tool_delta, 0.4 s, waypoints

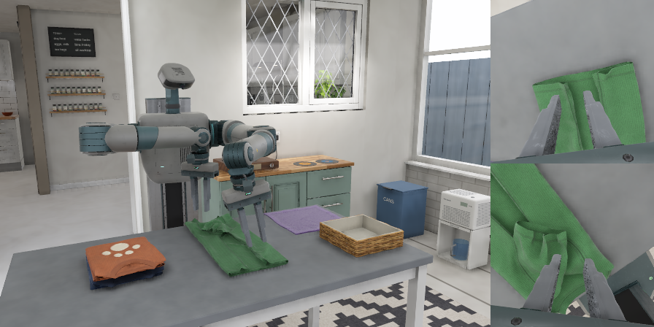R -166 421 1369, 0 100 0, -93 0 38, 34. L 25 430 1074, 19 98 9, -93 20 -30, 34. Base. Camera 517, 0 19 98, 100 1 0

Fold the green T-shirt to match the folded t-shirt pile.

R500501499500500500500 L500500500 B500500506
